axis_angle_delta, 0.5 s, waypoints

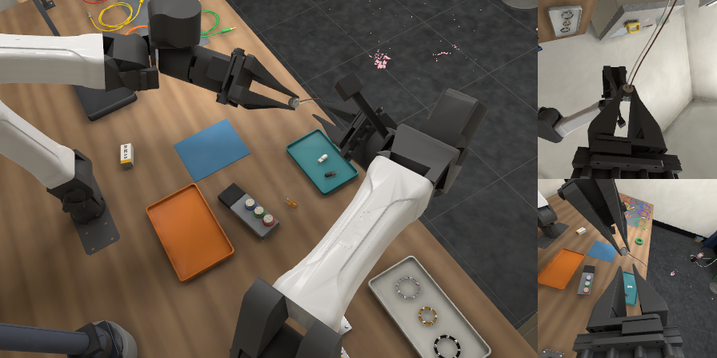R 464 49 263, -12 91 -39, 88 28 39, 18. L 446 116 239, 63 -75 -21, 72 45 52, 16. Camera 225 -341 796, 18 52 -83, 86 -49 -12

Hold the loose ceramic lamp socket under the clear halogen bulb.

right position: 0.1 -3.9 2.4; rotation: 0.64 -0.11 -0.76 2.2
left position: -0.5 3.2 -2.0; rotation: -0.05 0.85 0.52 28.4; gripper: 1.2
